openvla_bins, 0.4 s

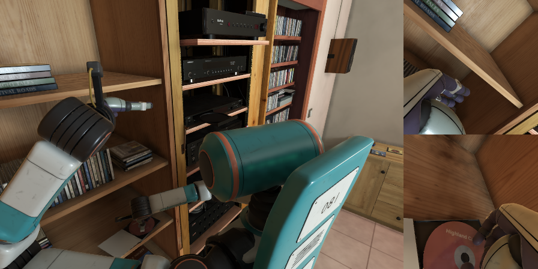R -266 402 948, 0 90 43, -26 -41 87, 11, tips 17 27 104, 17 69 104, 7 36 86, -8 31 78, -18 32 70. L -176 -72 512, 48 -21 85, 88 10 -47, 93, tips 15 10 122, 21 -103 119, 4 -105 123, -13 -106 119, -28 -102 98. Camera 740, -1 -92 -38

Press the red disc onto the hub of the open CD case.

128 131 129 128 128 128 36 128 126 128 128 129 129 128 128 129 128 128 129 129 128 128 128 128 128 128 128 128 255 128 128 128 128 128 128 128 128 128 128 128 128 128 128 128
